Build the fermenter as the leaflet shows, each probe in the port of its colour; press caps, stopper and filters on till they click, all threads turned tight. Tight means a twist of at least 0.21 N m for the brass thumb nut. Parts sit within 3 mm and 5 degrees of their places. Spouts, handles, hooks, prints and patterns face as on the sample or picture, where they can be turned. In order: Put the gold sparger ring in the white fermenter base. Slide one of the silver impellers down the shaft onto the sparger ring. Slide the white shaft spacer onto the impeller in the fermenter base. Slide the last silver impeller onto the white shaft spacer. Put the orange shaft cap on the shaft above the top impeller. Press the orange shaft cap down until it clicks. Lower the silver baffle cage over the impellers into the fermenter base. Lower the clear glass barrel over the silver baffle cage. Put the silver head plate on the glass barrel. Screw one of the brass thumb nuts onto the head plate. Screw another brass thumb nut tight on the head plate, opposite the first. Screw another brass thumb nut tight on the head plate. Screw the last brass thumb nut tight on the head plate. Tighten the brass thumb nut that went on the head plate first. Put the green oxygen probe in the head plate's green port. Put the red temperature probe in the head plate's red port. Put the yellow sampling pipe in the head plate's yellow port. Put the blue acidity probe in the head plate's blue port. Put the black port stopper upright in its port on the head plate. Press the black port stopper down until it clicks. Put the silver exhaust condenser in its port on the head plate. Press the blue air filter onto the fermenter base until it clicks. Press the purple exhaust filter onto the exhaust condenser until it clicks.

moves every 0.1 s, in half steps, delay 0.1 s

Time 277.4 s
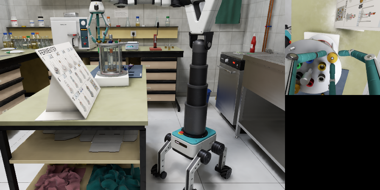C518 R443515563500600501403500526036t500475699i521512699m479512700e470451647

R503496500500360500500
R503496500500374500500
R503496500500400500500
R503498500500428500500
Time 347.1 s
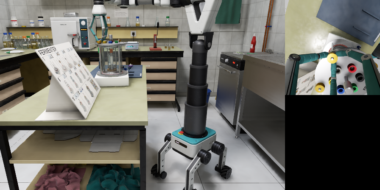C518 R441517589500600500600500491021t500482698i516506699m488511698e474450672

hold
Ri467481484m523473486
R500496500500504500500
R500496500500512500500i467482484
R500496500501526501500e500492503
R501496501501542501500i466482483m526478486
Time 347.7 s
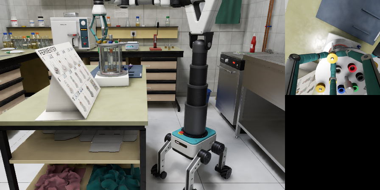C518 R441516589500600499599500489021t500482698i516506699m486507698e474450672

R501496501501548501500
R501496501500544500500m528480486
R501496501500530500500
hold
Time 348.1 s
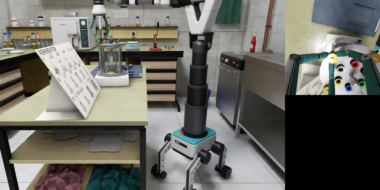C518 R441517589500600500594500466021t500483698i516506699m485506698e474449672

Ri464484483
hold
hold
R501496501500508500500
R501496501500516500500t501524491i463485483
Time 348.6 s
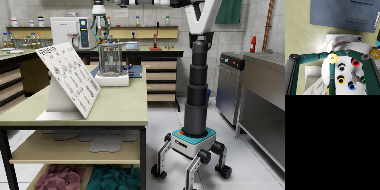C518 R441516589500600500592500460021t500483698i517505699m486507698e474449672

R501496501500530500500
R501496501500540500500
R501496501501540501500t501524491i463486482
R504496501501532501500
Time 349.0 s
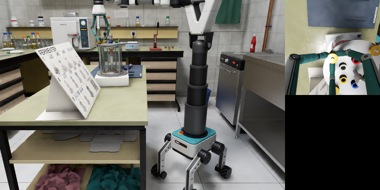C518 R441516589500600500586500449021t500483698i517505699m486508698e474449672

R504496501501520501500t501523491i462488482
hold
hold
R503496500500502500500t501523492i461489482m526476485
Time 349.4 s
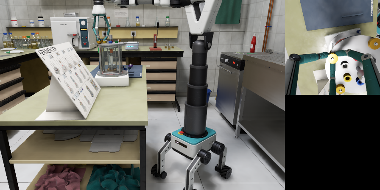C518 R440517589500600500578500437021t500483698i517505699m486509698e474449672

hold
hold
R503496500500508500500
R503496500500518500500t501523492i461490482m527475485
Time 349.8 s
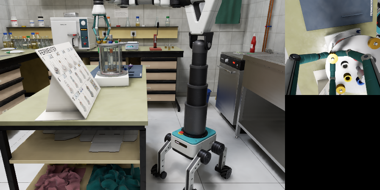C518 R440517589500600500578500437021t500483698i516506699m486509698e474449672

R503496500500532500500
R503496500500542500500
R503496500500542500500t501523492i460491482m526475485
R503496500500534500500
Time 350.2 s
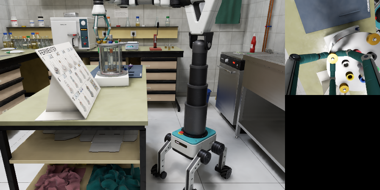C518 R440517589500600500569500427021t500483698i516506699m486509698e474449672

R503496500500522500500
Rt501523492i459492482m526474485
hold
hold
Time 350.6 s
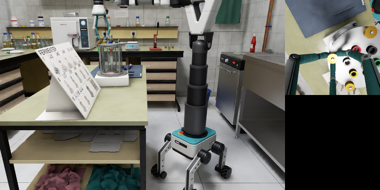C518 R440517589500600500557500418021t500484698i516506699m486509698e474449672

Rt501522492i458493481m526473484
hold
R504496499501504501500
R503496500501510501500t501522492i458494481
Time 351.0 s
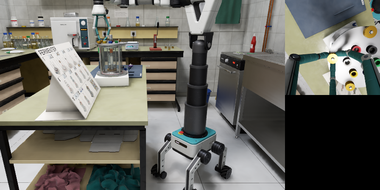C518 R440517589500600500557500418021t500483698i516506699m486509698e474449672

R503496500501514501500t501522492m525473484
R503496500500516500500t501522492
R503496500500514500500t501522492m526472484
Rt501522492
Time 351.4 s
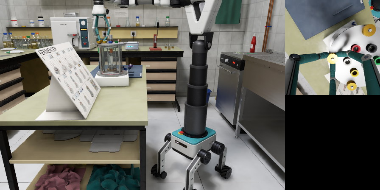C518 R441516589500600500552500415021t500483698i515508699m486509698e474449671

Rt501522492
Rt501522492
Rt501522492
Rt501522492
Rt501517495i471489488m522482490
Rt500506498i489498496m507493497
Rt500499500i500501500m499500500
Rt500499500i500501500m498500500
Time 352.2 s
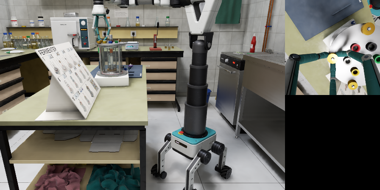C518 R440516589500600500550500413022t500483698i517508699m486510699e474449671

Rt500498500i500501500m498500500
Rt500498500i501502500m498500500
Rt500496500i502502500m497501500
Rt500498500i502502500
Ri502502500m497501500
Rt500499501
Rt500498501i501501500m498501500
Rt500497501i501501500
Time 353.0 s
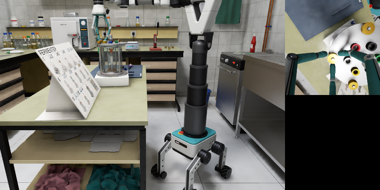C518 R440516589500600500549500413034t500477699i521512699m479512699e474449671

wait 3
R504484499
R504468501i501500500m499500500
R506442511499490501500
R506428528499474501500t500499500
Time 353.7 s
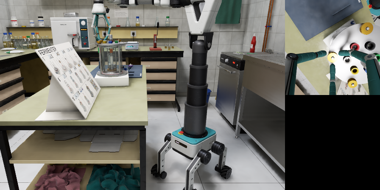C518 R440514589500600500549500413037t500475699i522512699m479513699e474449671

R505448558500446500500
R508484586500418500500
R507528605500400500500e537510594
R509554614500392500500
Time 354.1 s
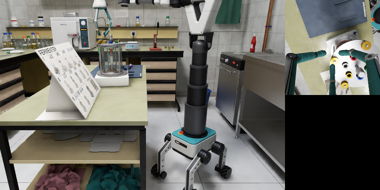C518 R441507598500600500573500432038t500474699i522512699m478513699e476447678

R509568614500390500500
R509574614501390501500
R509576614501390501500
R509576614500390500500
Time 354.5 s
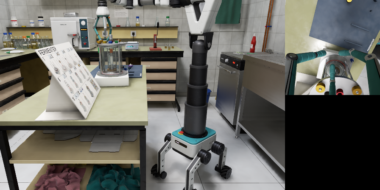C518 R442518617500600499599500487038t500474699i522512699m478513699e483449694

R509576614500390500500
R509578614500388500500
R509578614501388501500
R509578614501388501500
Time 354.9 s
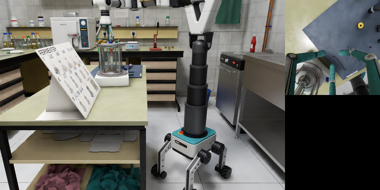C518 R443531636500600499588500547038t500474699i522512699m478513699e492452708

R509580614500390500500
R509582614500390500500
R509586614500390500500
R509586612500390500500
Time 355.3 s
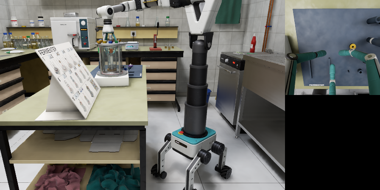C518 R444545654501600500545500589038t500474699i522512699m478513699e502451717

R509586603500398500500
R507582590500410500500
R507568568499434501500
R505550544500458503500
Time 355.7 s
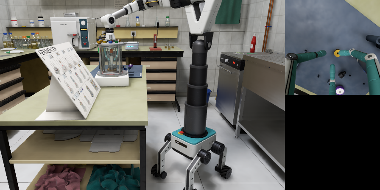C518 R445559671501600500491500600038t500474699i522512699m478513699e508450722

R505528521500478503500
Re500512497
hold
R503496497500500500500
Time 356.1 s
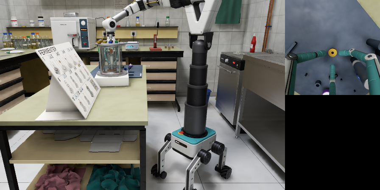C518 R445565675500600500478500597038t500474699i522512699m478513699e509450723

hold
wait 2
R503498500
R503500500
R503510500
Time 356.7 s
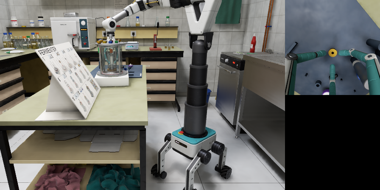C518 R445565675500600500478500598038t500474699i522512699m478513699e509451723

R504524501
R504542501500498500500
R503552500
R503548500
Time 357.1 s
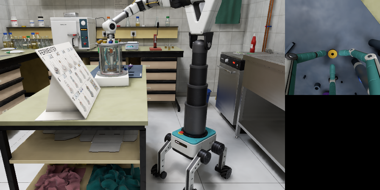C518 R445569675500600500477500597038t500474699i522512699m478513699e507451722

R503538500
R503520500
hold
hold
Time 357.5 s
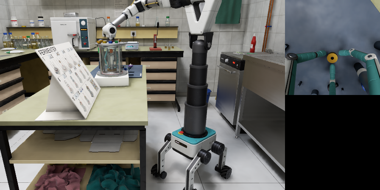C518 R445576675500600500477500597038t500474699i522512699m478513699e505453720

Rt500503500i498499500m502499500
Rt500505500i496498500m506496500
Ri496498500m503498500
Rt500505500i496498500m503498500
Rt500505500i496498500m503498500
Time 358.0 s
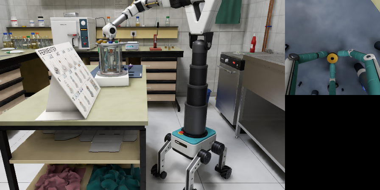C518 R445576675500600500477500597029t500479699i519511699m482510699e505453720

Ri496498500
Rt500503499i496498499m503499499
Rt500509497i488493496m511494496
Rt500515494i480488492m519489492
